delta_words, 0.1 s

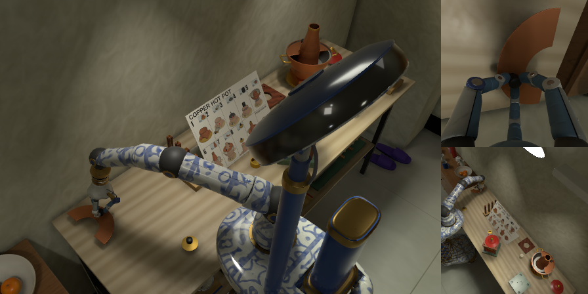R -458 1285 863, -17 96 -21, -91 -23 -33, 17, tips 0 -17 146, 15 9 145, -13 8 146. Base. Camera 1339, 0 73 68, 100 0 0

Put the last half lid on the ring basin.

R right 27 up 44 away 24 cw 6 tipright 1 close 15t500520489i475486483m525485483 B500500500
